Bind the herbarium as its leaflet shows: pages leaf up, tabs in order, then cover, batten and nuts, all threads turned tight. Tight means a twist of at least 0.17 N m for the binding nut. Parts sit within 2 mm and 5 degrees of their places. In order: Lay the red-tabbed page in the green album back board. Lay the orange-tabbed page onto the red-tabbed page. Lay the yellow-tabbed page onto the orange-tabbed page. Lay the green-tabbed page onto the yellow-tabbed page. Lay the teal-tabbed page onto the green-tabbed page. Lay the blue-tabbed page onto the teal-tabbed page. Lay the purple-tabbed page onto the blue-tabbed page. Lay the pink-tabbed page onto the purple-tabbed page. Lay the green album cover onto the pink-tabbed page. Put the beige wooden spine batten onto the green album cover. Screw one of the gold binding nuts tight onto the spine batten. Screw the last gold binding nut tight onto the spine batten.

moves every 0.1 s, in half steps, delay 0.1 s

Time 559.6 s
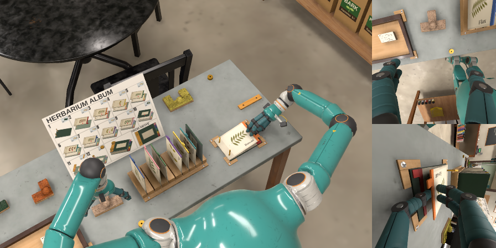C557 R554900497428553455455415472007t500488645i512512646m488513646e625840461 L419847396500600500595500532126t500575645i512426647m488426647e401795324

R529476521510500485500
R515450510511500481500t500499500
R492424501514498478500t500498500i500501500
R475412494516498474500m500501500
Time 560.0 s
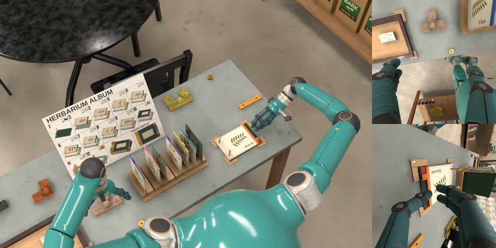C557 R559894501435564459445423467007t500488645i512512646m488513646e627833460 L419847396500600500595500532126t500575645i512426647m488426647e401795324

R461410490516500472500
R446418483516500472500t500499500
R431430475516500472500
R420444469516500474500e460456522
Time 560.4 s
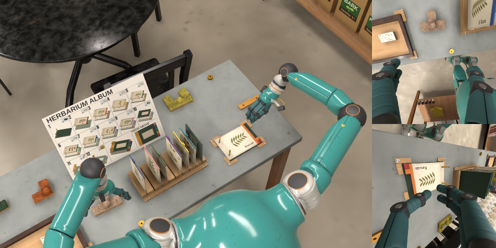C557 R551875499450580468432441458010t500486645i512513646m488513646e627820459 L419847396500600500595500532126t500575645i512426647m488426647e401795324

R414456468514500476500e447460528
R412460468514500476500e438472533
R412460466514500476500e428472533
R412460466516500478500e416466531
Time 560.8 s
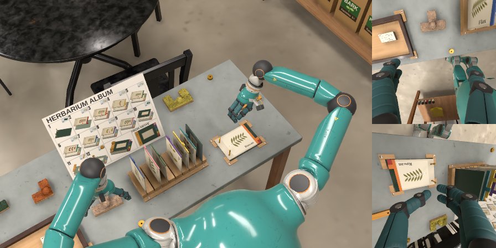C557 R533864492466592478422460452010t500486645i512513646m488514646e615812465 L419847396500600500595500532126t500575645i512426647m488426647e401795324

R410460466516500478500e405460528
R411466464514500478500e393462522
R411466462514500478500e387462513
R412474456513500480500e390462503
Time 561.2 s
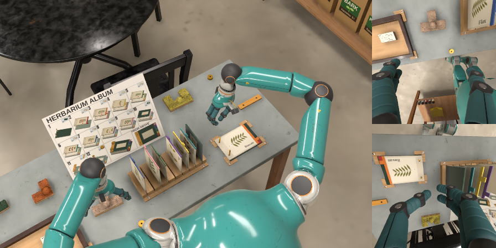C557 R513856484483598489417480448010t500486645i512513646m488514646e594804471 L419847396500600500595500532126t500575645i512426647m488426647e401794324

R415486448511500483500
R416494442510500489500
R422506441507500491500
R434512445505500493500
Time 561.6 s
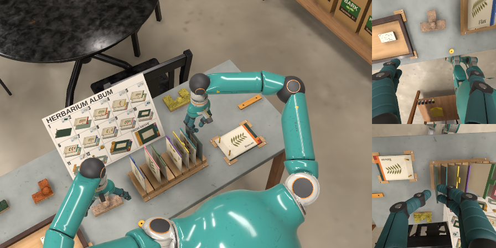C557 R494852473496600497415495447010t500486645i512513646m488514646e570797471 L419847396500600500595500532126t500575645i512426647m488426647e401795324

R446516455503500496500
R470522473500498498500
R489522490
R498514498500500500500
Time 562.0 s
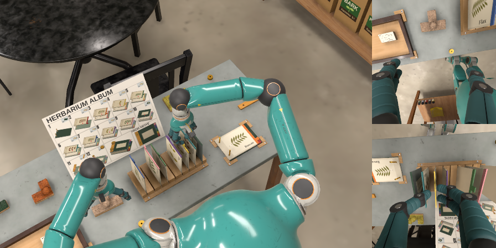C557 R482856464500600500415500447010t500486645i512513646m488514646e556797468 L419847396500600500595500532126t500575645i512426647m488426647e401795324

R500504500
hold
hold
hold
R500516502
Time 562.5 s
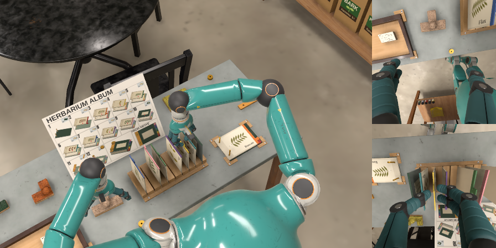C557 R482858463500600500415500447010t500486645i512513646m488514646e556798468 L419847396500600500595500532126t500575645i512426647m488426647e401795324

R500530502
R500536500
R500536500
R500532500502500502500
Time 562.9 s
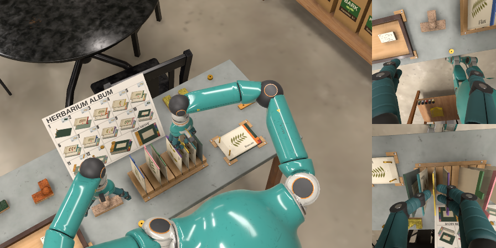C557 R482864464500600500415500447010t500486645i512513646m488514646e556800469 L419847396500600500595500532126t500575645i512426647m488426647e401795324

R500524498
R502510500500500500500
R500502500
hold
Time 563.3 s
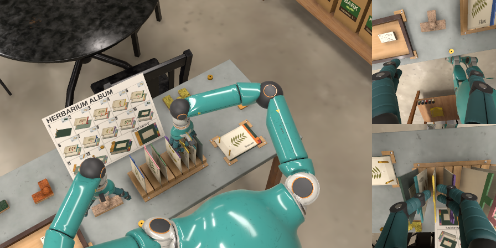C557 R482868464500600500415500447010t500486645i512513646m488514646e556803470 L419847396500600500595500532126t500575645i512426647m488426647e401795324

Rt500504500i500497500m500496500
Rt500505500i500496500m500495500
hold
Rt500505500i500496500m500495500
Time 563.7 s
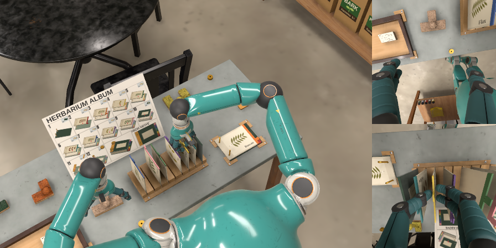C557 R482868464500600500415500447004t500489645i512511646m488510647e556803470 L419847396500600500595500532126t500575645i512426647m488426647e401795324

Rt500505500i500496500m500495500
Rt500499500i500496500m500499500
Rt500504498i500498499m500496498
Rt500512493i500492496m500491495
Rt500520489i500487493m500486493
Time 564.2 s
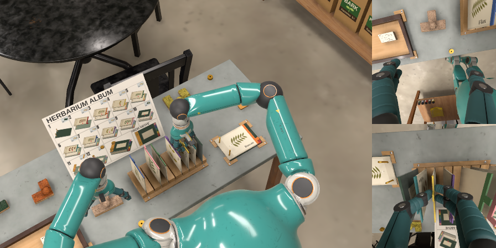C557 R482868463500600500415500447000t500491646i512508646m488508647e556803470 L419847396500600500595500532126t500575645i512426647m488426647e401795324

Rt500521489i500486493m500485493
Rm500485493
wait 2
R500484500
R500466500
R502448502
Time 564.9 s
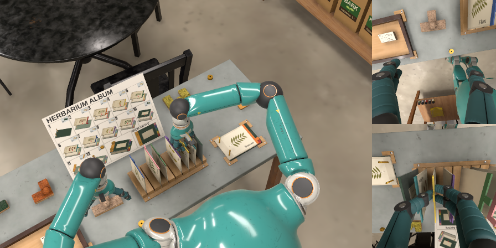C557 R482867463500600500415500447000t500493645i512507646m488507646e556802470 L419847396500600500595500532126t500575645i512426647m488426647e401795324

R502434502498502502500
R504418503497502504500
R508408503495500507500
R517408511490498515500
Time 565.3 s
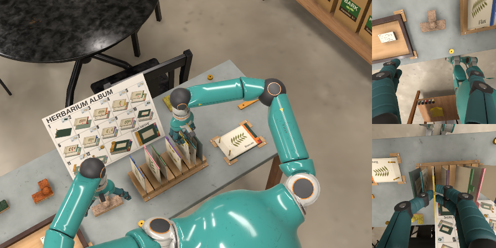C557 R482852464498600499415498448000t500493645i512507646m488507646e558796468 L419847396500600500595500532126t500575645i512426647m488426647e401795324

R527414518484500522500
R535424522482500527500
R539434524481500529500
R546450527481500529500
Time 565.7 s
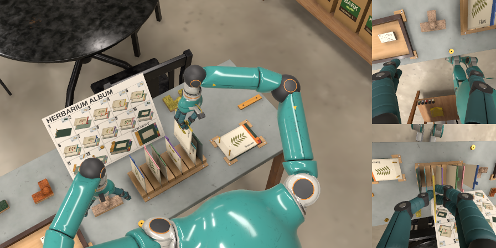C557 R487833467482598489417479448000t500493645i512507646m488507646e570792469 L419847396500600500595500532126t500575645i512426647m488426647e401795324

R554468529481500529500
R566492533479500529500
R573508538479500529500
R577520538481500529500
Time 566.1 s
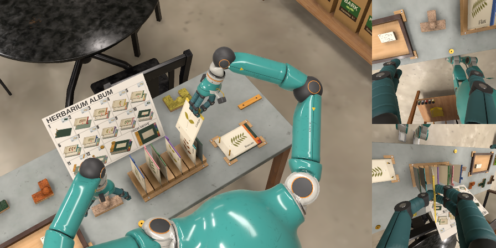C557 R499825473461589475425454453000t500493645i512507646m488507646e590799470 L419847396500600500595500532126t500575645i512426647m488426647e401795323

R577524536481500529500
R575528536479500529500e585546477
R573532536479500531500
R573538536481500531500
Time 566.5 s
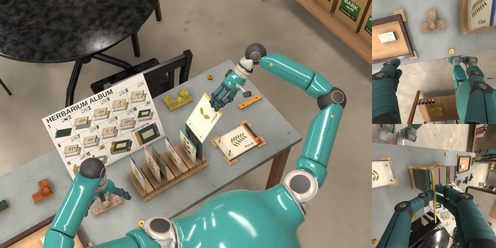C557 R516830481442573464438432462000t500493645i512508646m488507646e611810467 L419847396500600500595500532126t500575645i512426647m488426647e401795323

R574548534481500529500
R570558529481500529500
R567570525482498527500
R561580522484498526500
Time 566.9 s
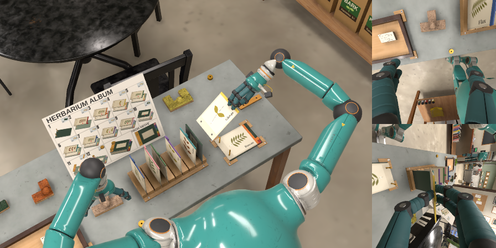C557 R532840489427552455456415473000t500493645i512508646m488507646e625820461 L419847396500600500595500532126t500575645i512426647m488426647e401795323

R556584517484500526500
R551586512484500524500
R549588512487500520500
R547590511487500520500
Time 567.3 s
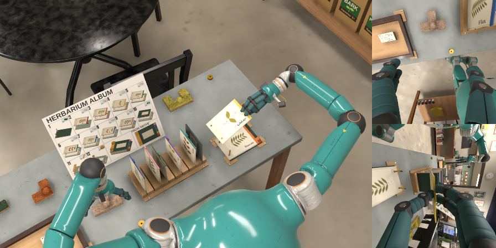C557 R545858492419531450473405484000t500493645i512508646m488507646e629832458 L419847396500600500595500532126t500575645i512426647m488426647e401795323

R543592509487500520500
R534586505489500519500
R522574503492500515500t500518490i500485492m500484492
R510556502495500509500e476540508
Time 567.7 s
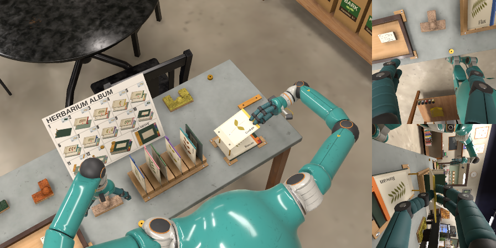C557 R554878494416514448488401493000t500493645i512508646m488507646e627847458 L419847396500600500595500532126t500575645i512426647m488426647e401795323

R502538500495500505500e481524507
R500518500
hold
R500500500
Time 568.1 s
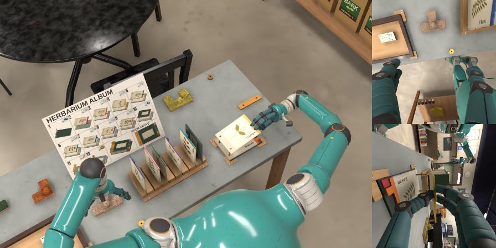C557 R556886494415507447493400497000t500493645i512508646m488507646e623853459 L419847396500600500595500532126t500575645i512426647m488426647e401795324

hold
hold
R500504500502500502500
R500510502504502503500
R500512502504502503500
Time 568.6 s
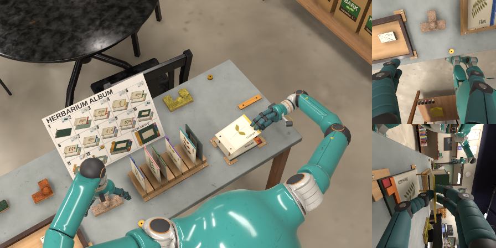C557 R556887494415507447494400496000t500493645i512508646m488507646e623853459 L419847396500600500595500532126t500575645i512426647m488426647e401795324

R500512500502502502500
R498510500
R498510500
R500510500500500498500
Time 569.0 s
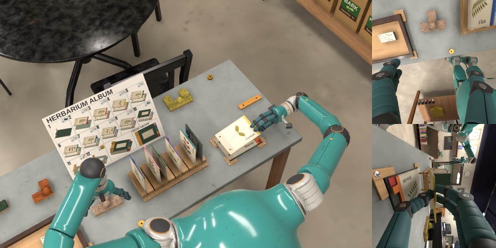C557 R555889495414507449495400495000t500493645i512508646m488507646e622855459 L419847396500600500595500532126t500575645i512426647m488426647e401795324

R500512500503500496500
R498514500505500495500
R498516500505500493500
R498516498505500493500
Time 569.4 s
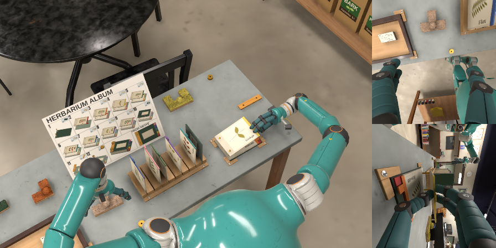C557 R555892495415510449492401493000t500493645i512508646m488507646e622855459 L419847396500600500595500532126t500575645i512426647m488426647e401795324

R498514498505500493500
hold
R500502500
hold
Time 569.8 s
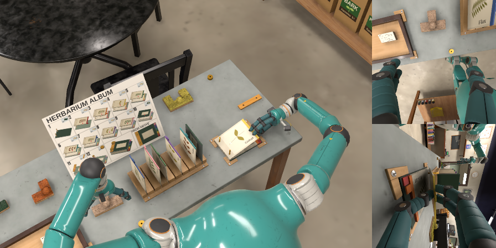C557 R555895494415516449488401490000t500493645i512508646m488507646e622855459 L419847396500600500595500532126t500575645i512426647m488426647e401795324

hold
R500500500503500496500t500513493i500488494m500487494
R500502500505500491500t500505498i500496498m500496498
R498502500506500487500t500499500i500501500m500501500
R500504500506500485500t500498500i500502500m500502500
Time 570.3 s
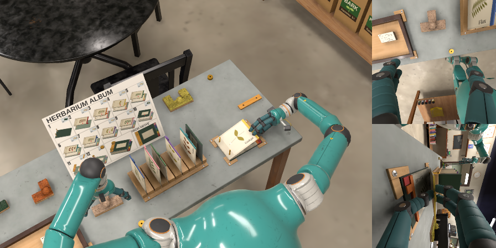C557 R555896494416520450484402488000t500493645i512508646m488508646e623853459 L419847396500600500595500532126t500575645i512426647m488426647e401795324

R500504500508500487500t500497500i500503500m500503500
R498504500508500487500t500497500i500503500m500503500
R498502500508500485500m500503500
R498502500508500485500i500501500
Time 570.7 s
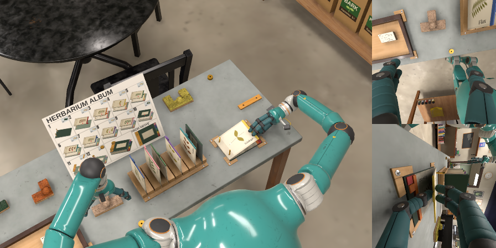C557 R555897494419531451474405482004t500489645i512511646m488511647e625849459 L419847396500600500595500532126t500575645i512426647m488426647e401795324

R500504498506500485500
R500504498506500487500
R500504500508500487500
R498504500508498485500
